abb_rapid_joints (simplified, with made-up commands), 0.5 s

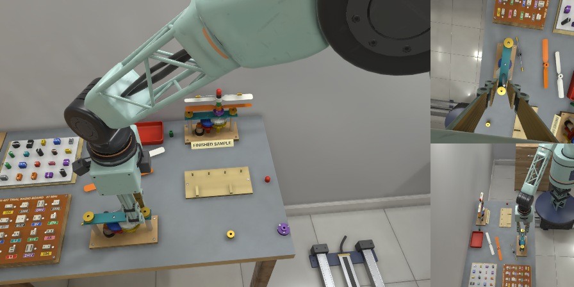R joints 58 53 81 0 47 -28, 514 -773 122, -1 1 -100, -50 -86 -1, 30. Torso joints 154. Base. Camera 600 -332 879, -37 -51 -78, -81 58 1
MoveAbsJ [58.0,53.2,81.0,0.0,46.6,-27.8], v10, fine, tool0;
g_MoveTo 30.2;
Set_torso [154.4];
Set_base [0.0,0.0,0.0];

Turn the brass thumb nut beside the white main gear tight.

MoveAbsJ [59.1,51.6,85.1,-0.1,43.4,-28.8], v60, fine, tool0;
Set_base [0.3,-0.2,0.0];
